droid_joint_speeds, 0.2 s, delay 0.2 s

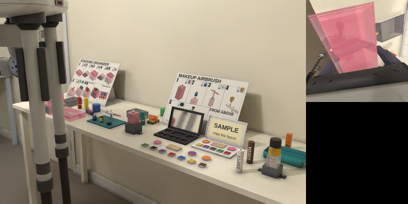R joints -68 82 92 117 99 76 85, 712 27 903, 19 -19 -96, 69 -67 27, 108. Torso joints 681. Base. Camera -1147 -452 1364, 96 -8 -27, -8 -100 1

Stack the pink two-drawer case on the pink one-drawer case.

[0.00, 0.00, 0.00, 0.00, 0.00, 0.00, 0.00, 0.00, 0.000, 0.000, 0.000, 0.00]
